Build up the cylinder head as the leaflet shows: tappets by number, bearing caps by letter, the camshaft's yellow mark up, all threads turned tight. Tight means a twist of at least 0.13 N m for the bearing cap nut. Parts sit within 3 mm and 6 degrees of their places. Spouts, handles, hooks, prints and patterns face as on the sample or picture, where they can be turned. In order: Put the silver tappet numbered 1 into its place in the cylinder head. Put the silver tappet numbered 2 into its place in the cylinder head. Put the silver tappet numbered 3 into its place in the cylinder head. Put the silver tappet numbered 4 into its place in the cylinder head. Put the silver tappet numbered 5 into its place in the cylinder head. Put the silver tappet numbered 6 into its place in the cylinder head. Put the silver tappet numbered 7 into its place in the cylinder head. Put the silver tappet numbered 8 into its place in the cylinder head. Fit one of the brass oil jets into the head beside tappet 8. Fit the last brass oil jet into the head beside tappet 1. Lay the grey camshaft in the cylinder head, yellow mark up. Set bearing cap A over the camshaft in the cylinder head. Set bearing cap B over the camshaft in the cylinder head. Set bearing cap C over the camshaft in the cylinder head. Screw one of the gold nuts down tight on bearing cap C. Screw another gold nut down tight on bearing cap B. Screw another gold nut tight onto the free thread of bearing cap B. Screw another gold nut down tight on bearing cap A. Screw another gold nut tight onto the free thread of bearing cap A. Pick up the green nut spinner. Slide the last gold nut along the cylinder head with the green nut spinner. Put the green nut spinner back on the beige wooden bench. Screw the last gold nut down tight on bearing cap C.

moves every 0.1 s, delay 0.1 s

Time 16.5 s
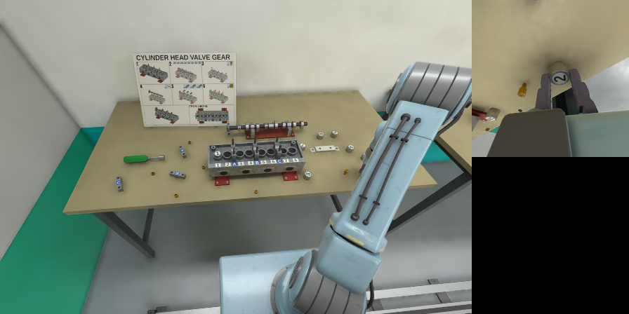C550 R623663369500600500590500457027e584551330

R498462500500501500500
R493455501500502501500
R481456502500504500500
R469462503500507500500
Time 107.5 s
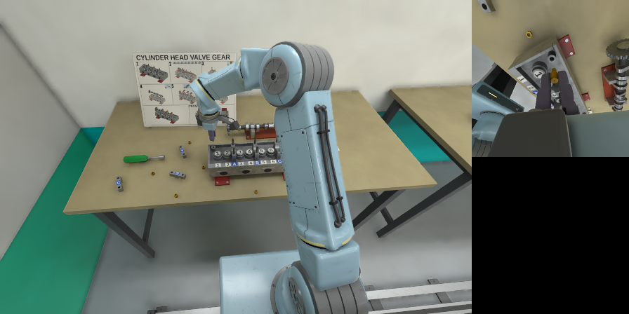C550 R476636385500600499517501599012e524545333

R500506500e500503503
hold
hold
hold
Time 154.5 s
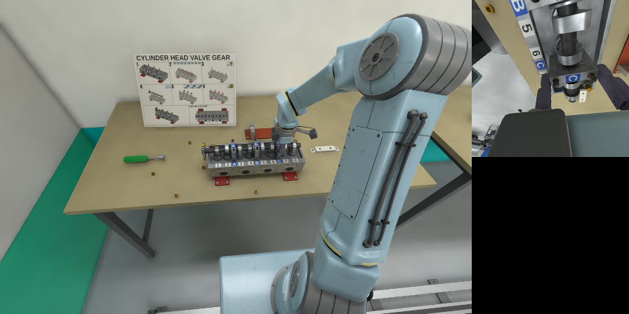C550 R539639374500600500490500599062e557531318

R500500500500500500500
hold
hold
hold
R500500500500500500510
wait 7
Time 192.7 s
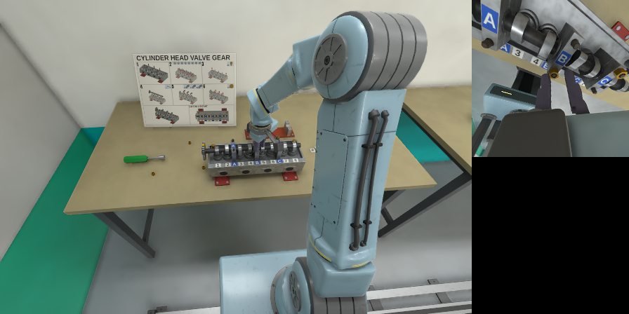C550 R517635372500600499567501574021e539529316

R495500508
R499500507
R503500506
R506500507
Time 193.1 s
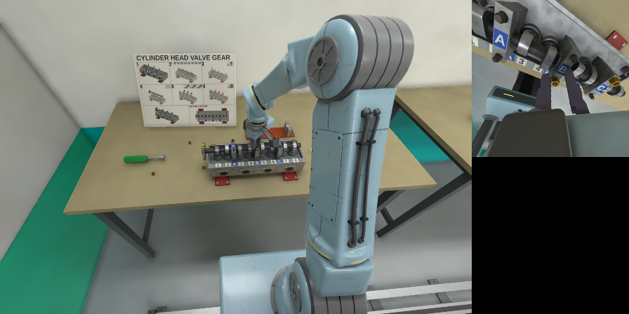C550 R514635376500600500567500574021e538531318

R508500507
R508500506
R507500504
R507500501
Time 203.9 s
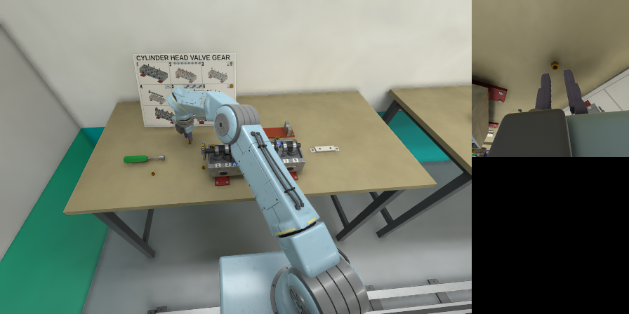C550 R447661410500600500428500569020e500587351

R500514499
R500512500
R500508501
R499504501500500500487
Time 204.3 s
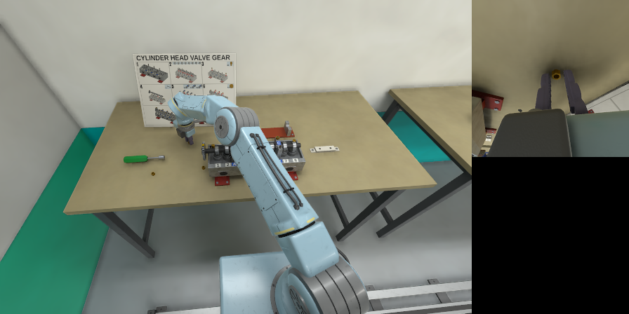C550 R447667409500600500428500569020e499590352

R498501501
hold
hold
hold
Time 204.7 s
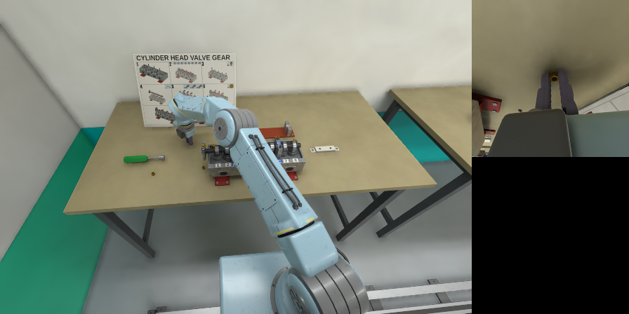C550 R446667410500600500428500569012e499591352

hold
hold
R500488501
R501474500
R509463496
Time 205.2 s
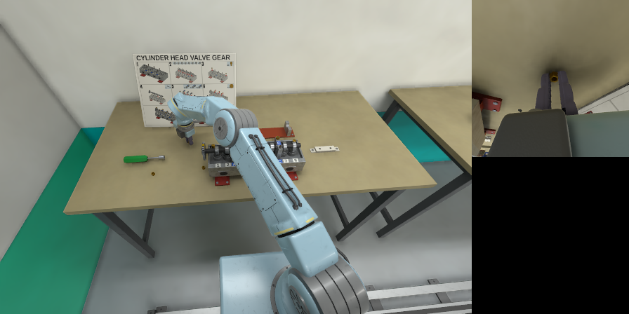C550 R446666410500600500428500569012e499590352

R520459492
R533463488
R541473485499500500500
R546481483
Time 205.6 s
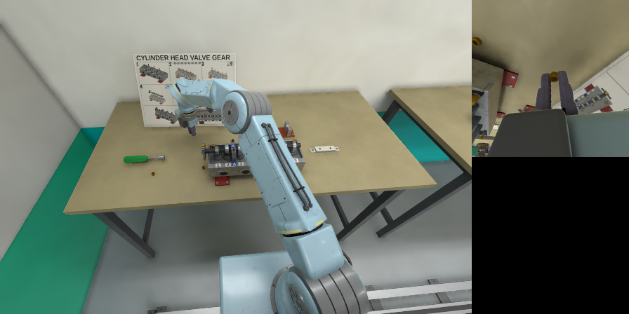C550 R455649407500600501428499569012e507573349

R548483482e543462489
R548484482e541466487
R548485483
R548485482
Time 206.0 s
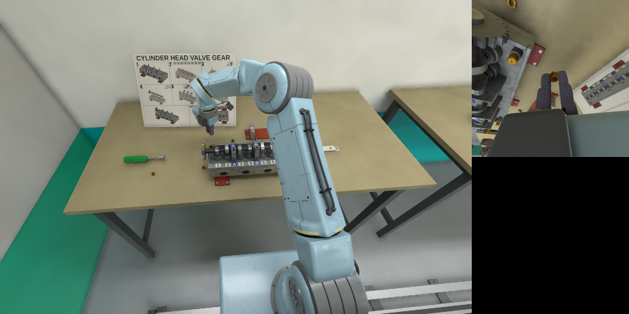C550 R475641399500600500427500569012e525556344

R548485482
R547485483
R548485483
R548485482
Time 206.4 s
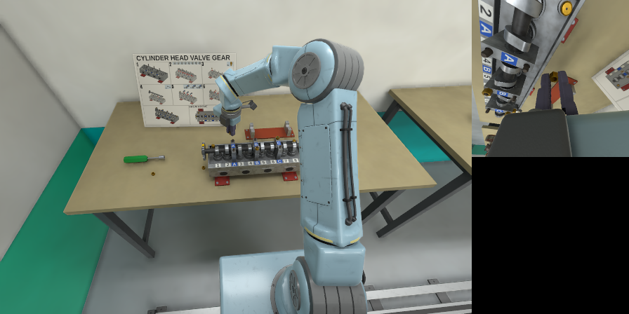C550 R497634392500600500427500569012e540543335

R544487483
R532495488
R519503493
R508505497
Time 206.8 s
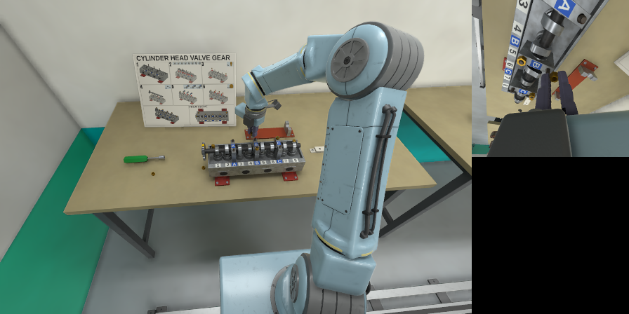C550 R515630385500600500427500569012e550535325

hold
hold
hold
hold
R500502501
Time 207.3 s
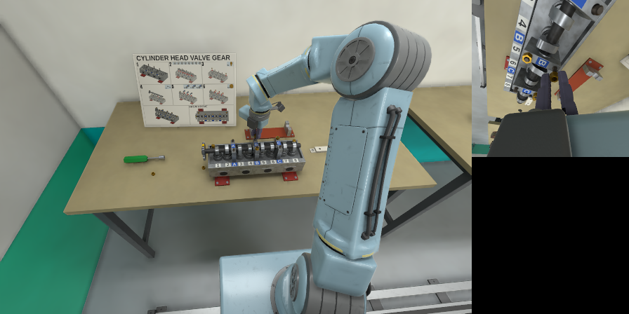C550 R517631384500600500427500569012e551535324

R500504501
R500505501
R500505501
R500506500
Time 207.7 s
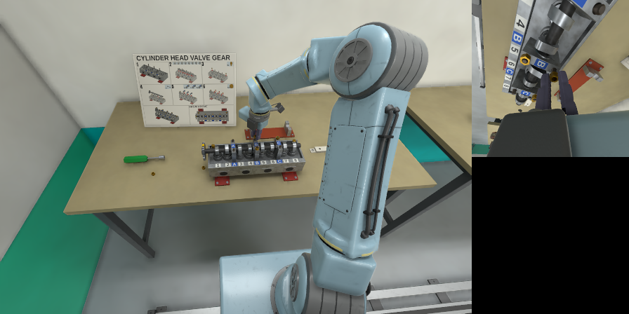C550 R517633385500600500427500569012e551536325

R500506500
R500506500
R500506500
R500500500
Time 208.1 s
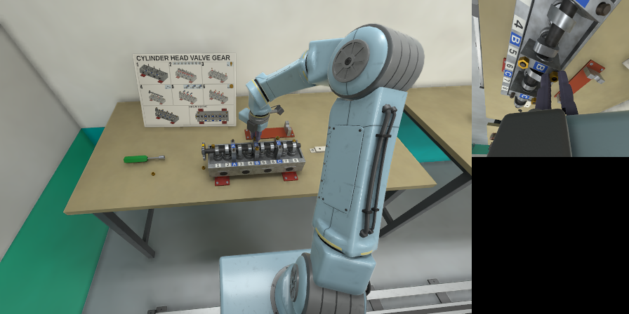C550 R517634385500600500427500569012e551537327

hold
hold
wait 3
R500500500500500500510
R500500500500500501509
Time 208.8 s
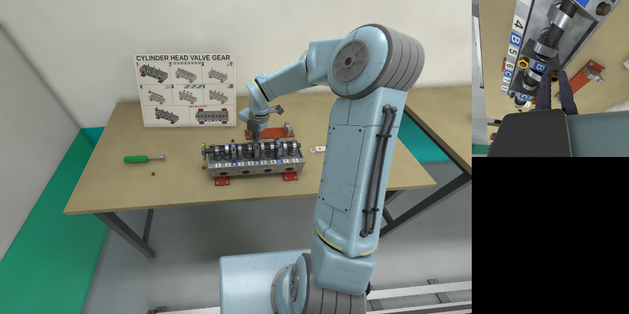C550 R517634385500600500427500569012e551537326

R497500497
R494500494500498500500
R493500496
R494500499500498500500
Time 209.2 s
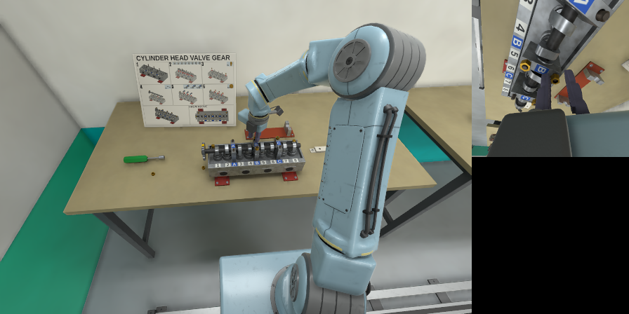C550 R516634383499600500427500568021e551536326

R493500503500497500500
R492500506500497500500
R492500509501497500500
R494500509501498500500
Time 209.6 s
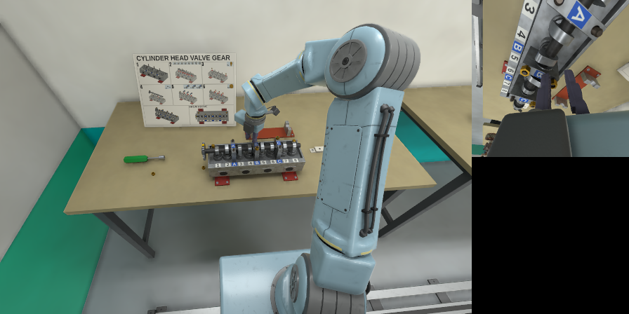C550 R514635383500600499424501565021e550537327

R497500507500498500500
R500500506500498500500
R504500507501497500500
R507500509501497500500
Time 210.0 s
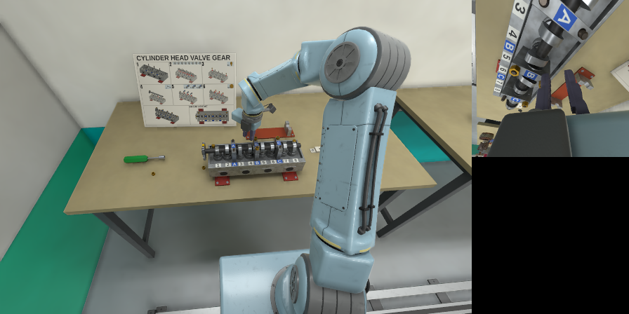C550 R512635386500600499422500563021e549538329

R509500510500498500500
R509500508500498500500
R507500505500498500500
R506500502500498500500
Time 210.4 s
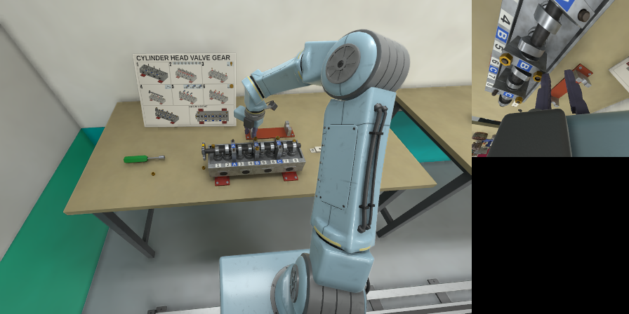C550 R514635390499600500420500560021e551540330

R506500498500497500500
R506500495
R507500495500498500500
R507500495500498500500
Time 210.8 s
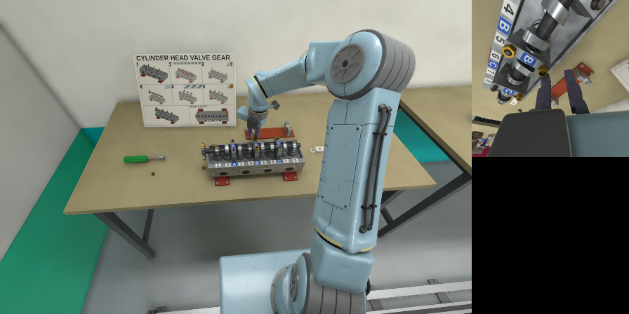C550 R517635389499600500418499557021e552540330

R505500494500498500500
R501500495500497500500
R498500493
R495500490499498500500
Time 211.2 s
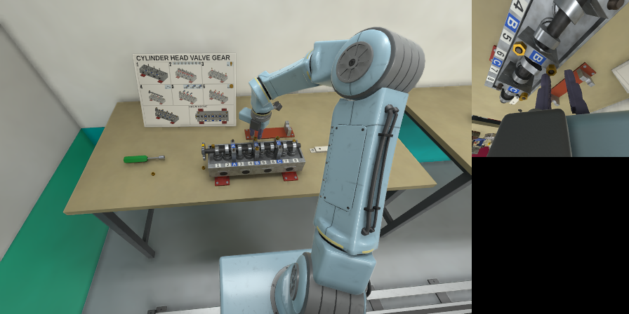C550 R519635387499600500416499554021e554538328

R492500489499497500500
R493500491500497500500
R494500494500498500500
R494499498500498500500
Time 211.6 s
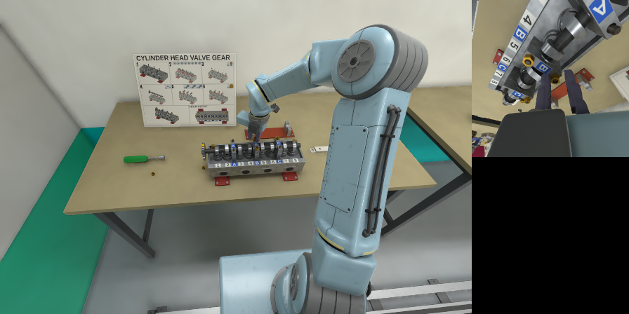C550 R517635383499600500414500551021e553537326

R493500501500498500500
R492500504500498500500
R494500505
R497499504501499500500
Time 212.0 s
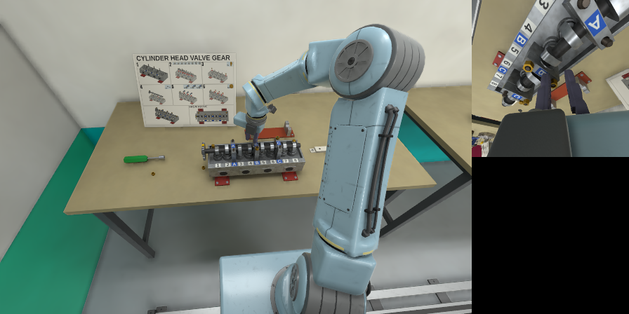C550 R514635383500600499413500549021e552537327

R500499503
hold
hold
R498499504
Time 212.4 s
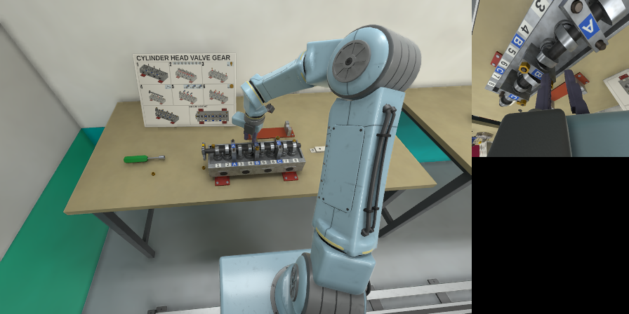C550 R513635383500600499412500548021e551537327

R495499506
R496499507
R499500506
R502500508
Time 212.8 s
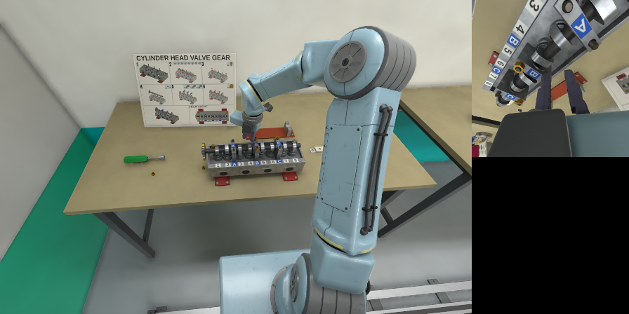C550 R512635384500600500412500548021e551538328

R505500511
R508500512
R508500510
R507500506
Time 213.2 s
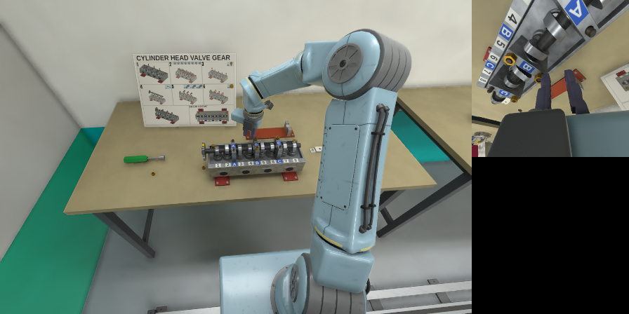C550 R513634388500600500412500548021e551540330

R507500503500500500500
R507501499
R508501496
R507500495
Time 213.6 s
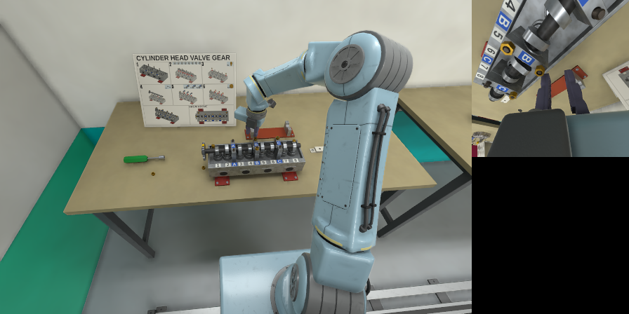C550 R516635390500600500412500548021e552540331

R507499495
R505499495
R502499495
R498500493
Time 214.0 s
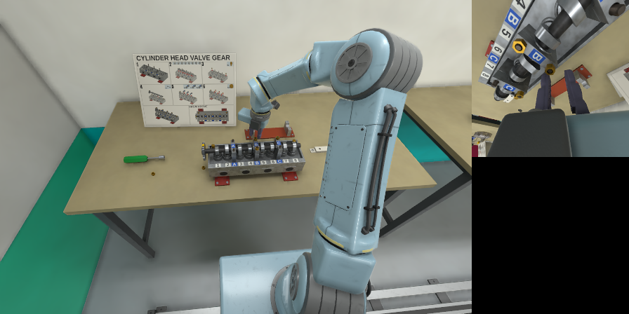C550 R519635388500600500412500548021e554539329

R495500490
R493500489
R493500490
R494500493
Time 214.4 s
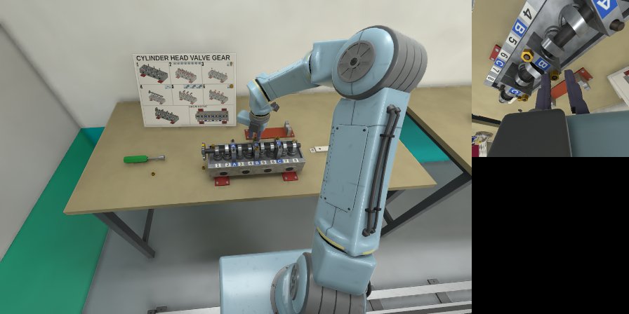C550 R518635385500600500412500548021e553537327

R493500497
R492500501
R491500504
R490499507
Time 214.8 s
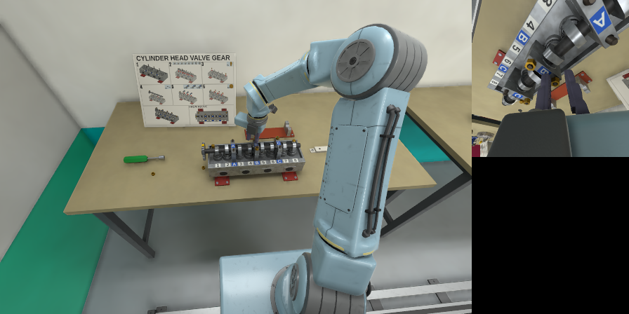C550 R515635382500600499412500548021e552537327

R492499508
R495500507
R498500507
R502500509
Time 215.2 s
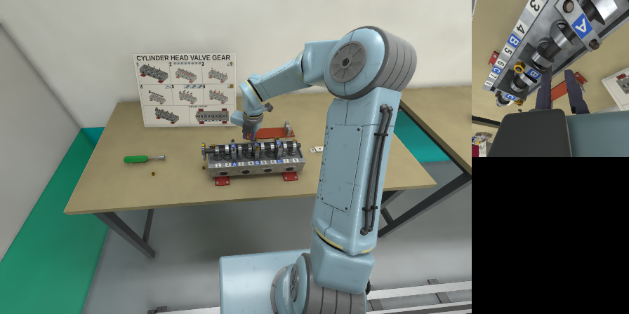C550 R512635384500600499412500548021e551538328

R506500510
R508500511
R508500510
R507500507
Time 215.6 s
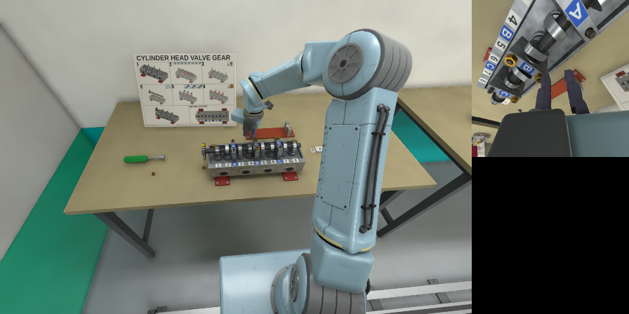C550 R513634388499600500412500548021e551540330

R507500503
R508500499
R509500497
R508500495
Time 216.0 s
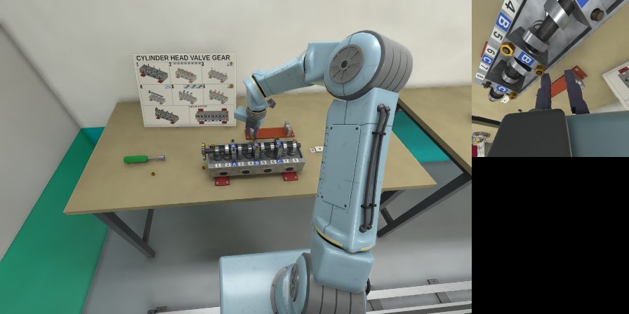C550 R516634390499600500412500548021e552540331

R507500495
R507500495
R505500494
R499501493
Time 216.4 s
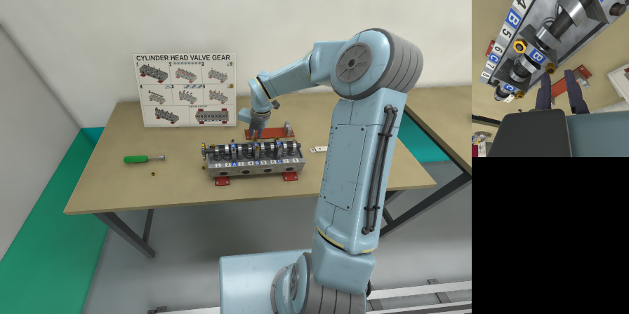C550 R519635388500600500412500548021e554539329

R494502492
R495502494
hold
hold
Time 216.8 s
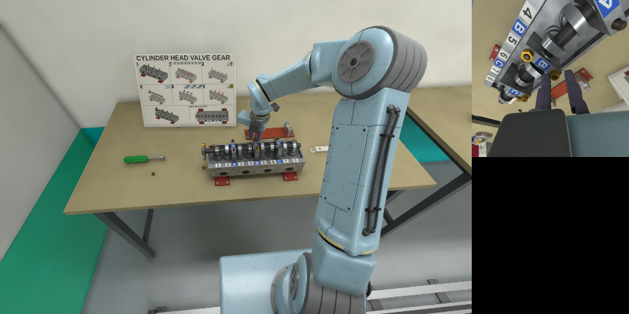C550 R518635385500600500412500548021e554538328

hold
R500500500500500500486
hold
hold
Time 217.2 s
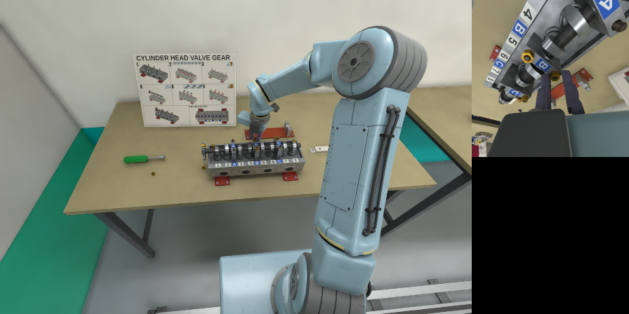C550 R518635385500600500412500548014e554538327

R500500500
hold
hold
R500500500500509500500
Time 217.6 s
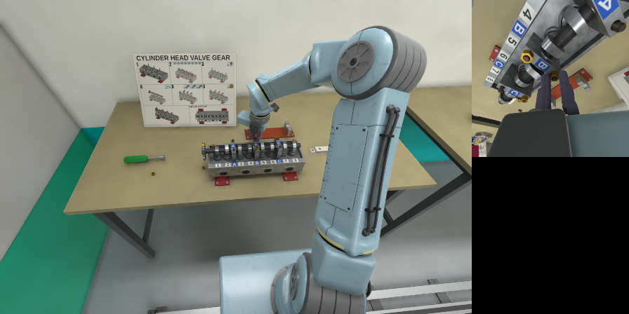C550 R518635385500600500412500548013e554538328

R499500499500525500500
R499500499500536500500
R499500499500539500500
R498500499500539500500
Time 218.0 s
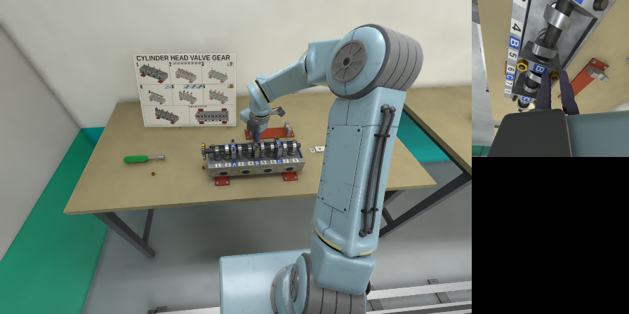C550 R517635385499600500438500578013e551537327

R498500500500540500500
R498500500500540500500
R498500501500539499500
R498499501500539499500
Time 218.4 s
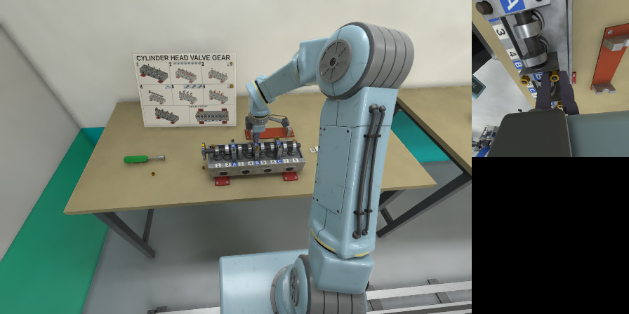C550 R517635384499600500494500600013e545535325

R498499502501539500500
R498499502501539500500
R499499502500539500500
R499499503500540499500
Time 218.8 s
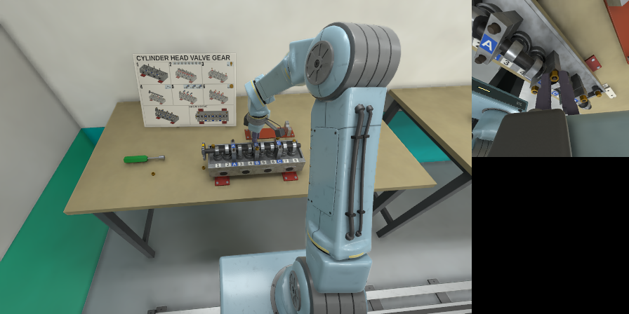C550 R516635384499600500551500586013e540534324

R500500500500500500500
hold
hold
hold
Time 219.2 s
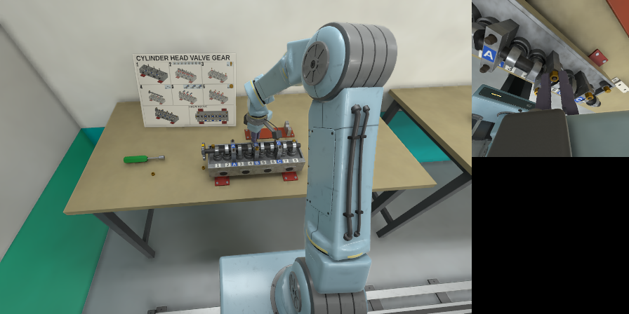C550 R515635384499600500557500582012e538534323

hold
R500500500500501500500
R500500500500508500500
R500500500500514499500
R500500500500511499500
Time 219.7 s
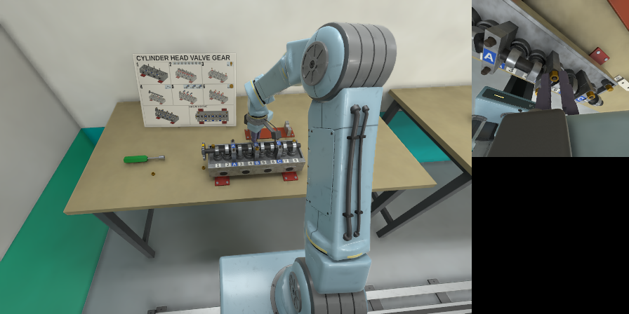C550 R516635384499600500563500578013e538534323

hold
hold
R500500501500501500510
R500500501500501500507
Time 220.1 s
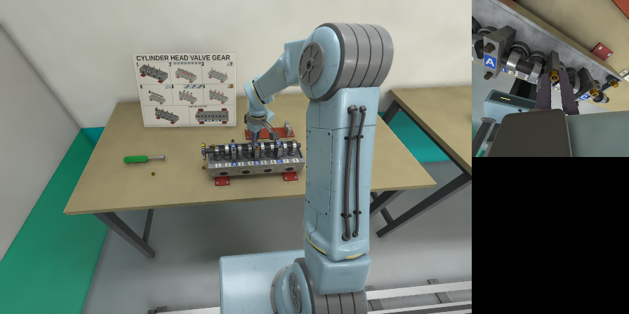C550 R515635384500600500567500574013e537534323

hold
hold
R500499501
R499493500
R497486499
